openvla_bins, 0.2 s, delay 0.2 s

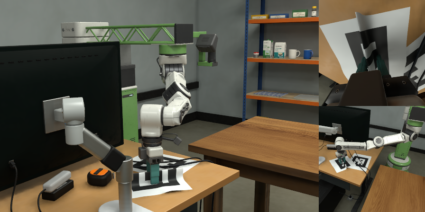R -22 251 1247, 2 98 20, -30 -19 94, 30. Camera 1250, -2 -98 -20

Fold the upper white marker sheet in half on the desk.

128 126 128 128 128 128 80
